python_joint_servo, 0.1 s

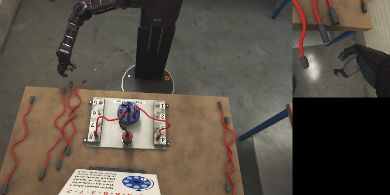R joints -11 69 -13 67 62 -53 42, 276 -570 818, -33 25 -91, 52 -76 -40, 34, tips 13 16 104, 20 62 105, 5 63 106, -8 34 55, -18 33 50. Torso joints 771. Base. Camera 1042 -153 2069, -44 7 -90, -2 100 8
arm.servo_j([-0.200, 1.198, -0.235, 1.177, 1.074, -0.920, 0.737])
arm.gripper.move(0.034)
arm.move_thumb(0.013, 0.016, 0.104)
arm.move_index(0.020, 0.062, 0.105)
arm.move_middle(0.005, 0.063, 0.106)
arm.move_ring(-0.008, 0.034, 0.055)
arm.move_little(-0.018, 0.033, 0.050)
torso.move(0.771)
base.move(0.000, 0.000, 0.000)

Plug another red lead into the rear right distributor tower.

arm.servo_j([0.057, 1.089, -0.340, 0.986, 1.076, -1.061, 0.485])
arm.gripper.move(0.033)
arm.move_thumb(0.012, 0.016, 0.104)
arm.move_middle(0.005, 0.063, 0.105)
arm.move_little(-0.018, 0.033, 0.049)
